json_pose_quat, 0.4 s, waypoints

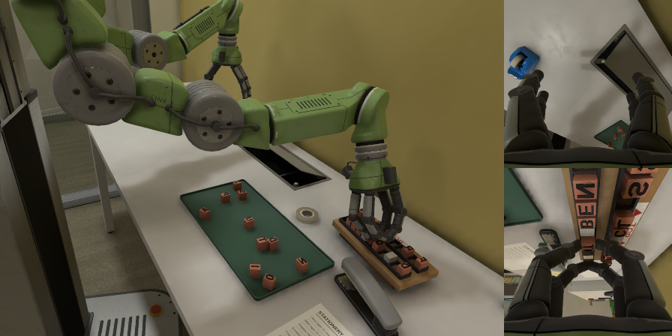R 618 -245 74, 9 -45 -89, 98 20 0, 13, tips 18 -14 146, 18 15 146, -18 5 142, -18 -5 142. L 409 422 162, 0 0 -100, 86 -50 0, 126, tips 18 74 147, 18 -74 147, -18 -74 147, -18 74 147. Base. Camera 233 -716 504, 21 85 -48, 98 -21 6
{"right": {"position": [0.618, -0.245, 0.074], "rotation": [0.184, 0.613, 0.754, -0.151], "gripper": 0.013, "thumb": [0.018, -0.014, 0.146], "index": [0.018, 0.015, 0.146], "middle": [-0.018, 0.005, 0.142], "ring": [-0.018, -0.005, 0.142]}, "left": {"position": [0.409, 0.422, 0.162], "rotation": [0.000, -0.867, -0.499, 0.001], "gripper": 0.126, "thumb": [0.018, 0.074, 0.147], "index": [0.018, -0.074, 0.147], "middle": [-0.018, -0.074, 0.147], "ring": [-0.018, 0.074, 0.147]}, "base": [0.000, 0.000, 0.000]}

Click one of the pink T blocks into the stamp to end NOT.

{"right": {"position": [0.618, -0.245, 0.069], "gripper": 0.000, "thumb": [0.018, 0.015, 0.129], "index": [0.018, -0.026, 0.119], "middle": [-0.018, -0.025, 0.122], "ring": [-0.018, 0.024, 0.122]}, "left": {"position": [0.409, 0.421, 0.162]}}
